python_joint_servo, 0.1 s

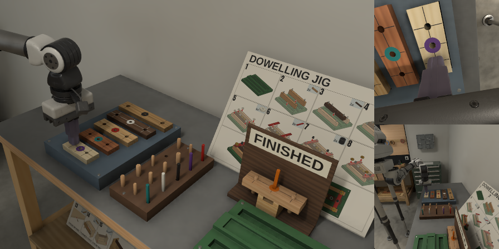R joints -62 103 76 141 71 88 16, 530 -57 41, 0 0 -100, -99 11 0, 0. Torso joints 580. Base. Camera 44 -669 571, 73 43 -54, 53 -84 5
arm.servo_j([-1.079, 1.804, 1.330, 2.455, 1.243, 1.543, 0.286])
arm.gripper.move(0.000)
torso.move(0.580)
base.move(0.000, 0.000, 0.000)

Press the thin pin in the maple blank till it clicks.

arm.servo_j([-1.074, 1.792, 1.374, 2.463, 1.281, 1.525, 0.281])
